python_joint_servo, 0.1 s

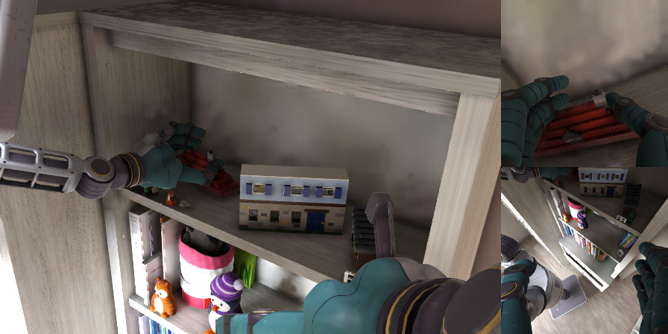R joints -60 -37 -32 97 -6 86 53, 388 -252 223, 30 69 -66, 89 -45 -7, 202, tips 0 -119 232, 37 116 235, 0 116 235, -37 116 235. L joints -35 -26 -46 132 20 -26 13, 658 528 97, 96 25 -13, 19 -91 -36, 70, tips 0 56 231, 37 -41 232, 0 -42 233, -37 -71 235. Torso joints 495. Camera 51 -554 639, 53 74 -43, 82 -57 3
right.servo_j([-1.055, -0.644, -0.567, 1.693, -0.097, 1.504, 0.917])
right.gripper.move(0.202)
right.move_thumb(0.000, -0.119, 0.232)
right.move_index(0.037, 0.116, 0.235)
right.move_middle(0.000, 0.116, 0.235)
right.move_ring(-0.037, 0.116, 0.235)
left.servo_j([-0.609, -0.451, -0.801, 2.308, 0.348, -0.449, 0.227])
left.gripper.move(0.070)
left.move_thumb(0.000, 0.056, 0.231)
left.move_index(0.037, -0.041, 0.232)
left.move_middle(0.000, -0.042, 0.233)
left.move_ring(-0.037, -0.071, 0.235)
torso.move(0.495)

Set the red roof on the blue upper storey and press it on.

left.servo_j([-0.611, -0.453, -0.803, 2.308, 0.348, -0.447, 0.229])
left.gripper.move(0.052)
left.move_thumb(0.000, 0.035, 0.227)
left.move_index(0.037, -0.039, 0.232)
left.move_middle(0.000, -0.039, 0.232)
left.move_ring(-0.037, -0.040, 0.232)
